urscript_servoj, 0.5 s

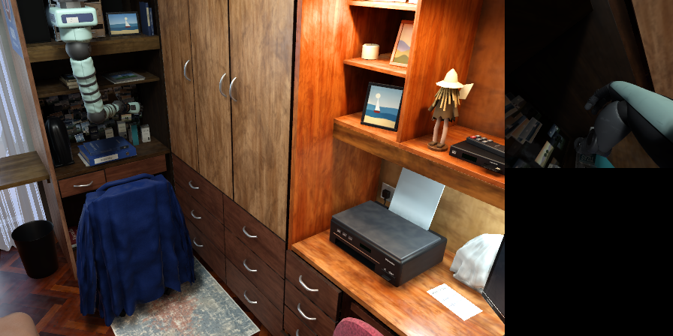R joints 32 9 77 18 -17 75, 513 -384 295, 89 -16 -42, -17 -98 0, 54, tips 15 12 124, 24 82 126, 5 82 125, -14 82 122, -35 82 109. Torso joints 534. Base. Camera -2219 461 1146, 75 -50 -43, -55 -83 0
servoj([0.5517, 0.1636, 1.3516, 0.3109, -0.2928, 1.3137])
rq_move(110)
set_thumb([0.015, 0.012, 0.124])
set_index([0.024, 0.082, 0.126])
set_middle([0.005, 0.082, 0.125])
set_ring([-0.014, 0.082, 0.122])
set_little([-0.035, 0.082, 0.109])
set_torso([0.534])
set_base([0.000, 0.000, 0.0000])

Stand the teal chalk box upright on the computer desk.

servoj([0.5522, 0.1642, 1.3469, 0.3099, -0.2893, 1.3146])
rq_move(111)
set_ring([-0.014, 0.083, 0.122])
set_torso([0.486])
